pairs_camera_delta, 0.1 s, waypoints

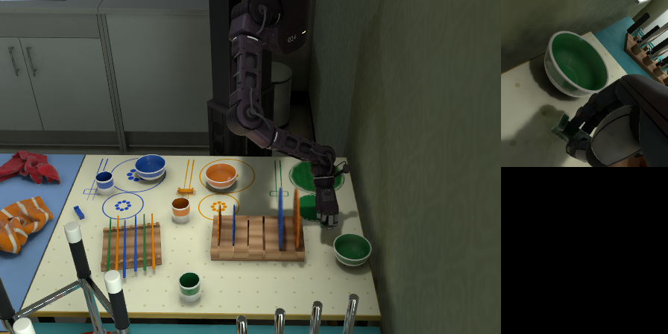R 234 167 1632, -1 79 61, 15 60 -78, 11, tips 12 27 104, 20 50 106, 5 51 105, -8 34 48, -18 34 44. Base. Camera 1177, 1 -79 -61

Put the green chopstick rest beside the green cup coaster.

position x=-5 y=-11 z=-2 rotation rx=+0.0 ry=+0.1 rz=+0.0 grip=-11 thumb thumb_x=+2 thumb_y=+18 thumb_z=-6 index index_x=-1 index_y=-9 index_z=-3 middle middle_x=+0 middle_y=-8 middle_z=-3 ring ring_x=+0 ring_y=+0 ring_z=+1 little little_x=+0 little_y=+0 little_z=+0 | base forward=+0 left=+0 turn_left=+0.0
